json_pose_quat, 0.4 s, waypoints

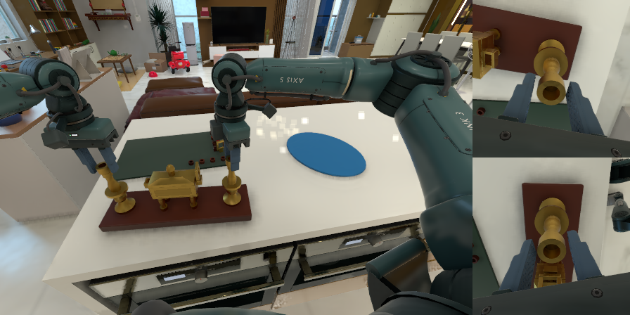R 459 -161 186, 1 0 -100, -100 5 -1, 39. L 550 140 186, 1 0 -100, 34 94 0, 38. Base. Head -22 38. Camera 109 -32 486, 73 -29 -62, -37 -93 0
{"right": {"position": [0.459, -0.161, 0.186], "rotation": [0.004, -0.691, 0.723, -0.003], "gripper": 0.039}, "left": {"position": [0.550, 0.140, 0.186], "rotation": [0.003, 0.170, 0.985, 0.001], "gripper": 0.038}, "base": [0.000, 0.000, 0.000], "head": [-0.383, 0.664]}

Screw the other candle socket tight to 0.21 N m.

{"right": {"position": [0.459, -0.160, 0.186], "rotation": [0.002, -0.937, 0.351, -0.001]}, "left": {"position": [0.550, 0.140, 0.187], "rotation": [0.002, -0.277, 0.961, 0.002]}}
